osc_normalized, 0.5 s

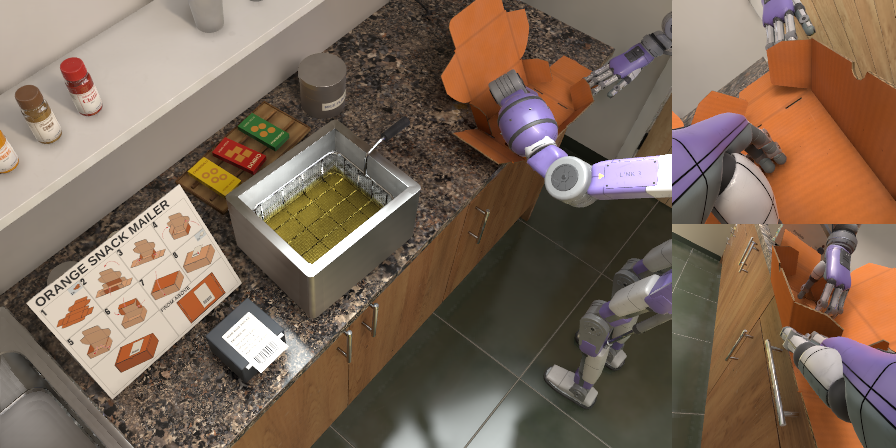R 371 -232 921, 5 7 -100, 47 88 9, 29, tips 55 104 74, 27 143 97, 4 153 102, -18 145 98. L 495 34 927, 1 -2 -100, -4 100 -2, 81, tips 14 1 124, 21 -95 125, 4 -95 126, -13 -96 121. Base. Camera 24 1225 2234, 38 -40 -83, -73 -68 -1

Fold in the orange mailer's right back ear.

[0.343, 0.137, 0.060, -0.148, 0.062, 0.453, 0.38, 0.000, 0.000, 0.000, 0.000, 0.000, 0.000, 0.000, 0.000, 0.000, 0.000, 0.000, 0.000, 0.000, 0.000, 0.000, 0.000, 0.000, 0.000, -0.38, 0.000, 0.000, 0.000, 0.000, 0.000, 0.000, 0.000, 0.000, 0.000, 0.000, 0.000, 0.000, 0.000, 0.000, 0.000]
